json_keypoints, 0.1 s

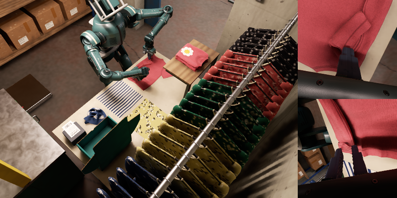R 343 -78 49, -64 0 -77, 77 -1 -64, 18. L 321 168 54, 7 0 -100, -100 0 -7, 0. Base. Camera 1178 -892 1501, -33 42 -84, 76 65 3
{"right": {"points": [420.0, -78.3, 141.0, 328.5, -78.4, 61.0, 357.8, -78.6, 36.6]}, "left": {"points": [311.8, 167.7, 173.3, 310.6, 167.8, 52.9, 330.6, 167.8, 54.4]}, "base": [0.0, 0.0, 0.000]}

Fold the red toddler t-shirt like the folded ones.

{"right": {"points": [407.1, -78.3, 165.8, 327.6, -78.4, 73.9, 360.0, -78.6, 53.8]}, "left": {"points": [275.7, 167.7, 163.5, 281.9, 167.8, 43.2, 301.8, 167.8, 45.9]}, "base": [-0.1, -0.2, 0.000]}
